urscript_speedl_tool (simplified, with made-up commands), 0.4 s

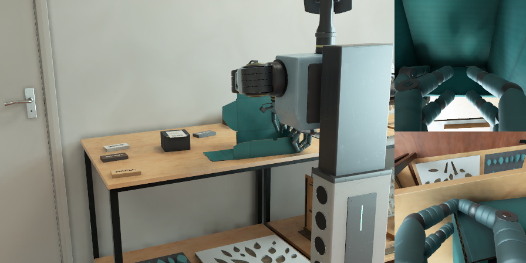R 417 523 1847, -26 96 12, -93 -22 -29, 0, tips 19 -6 128, 19 4 126, -19 6 129, -19 -15 129. L 371 455 1924, 18 98 5, -27 0 96, 16, tips 19 16 131, 19 -16 131, -19 -15 130, -19 16 130. Base. Camera 545, -1 23 97, 100 3 0

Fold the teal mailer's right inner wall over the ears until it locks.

right: speedl(in_tool([0.001, -0.001, 0.004, 0.00, 0.00, 0.00]), a=5)
right: rq_move(255)
right: set_thumb([0.000, -0.045, 0.025])
right: set_index([0.000, 0.066, 0.041])
right: set_middle([0.000, 0.061, 0.041])
right: set_ring([0.000, -0.065, 0.035])
left: speedl(in_tool([0.009, 0.000, 0.020, 0.00, 0.00, 0.00]), a=5)
left: rq_move(219)
left: set_thumb([0.000, 0.000, 0.000])
left: set_index([0.000, 0.000, 0.000])
left: set_middle([0.000, -0.002, 0.000])
left: set_ring([0.000, 0.000, 0.002])
set_base([0.000, 0.000, 0.000])
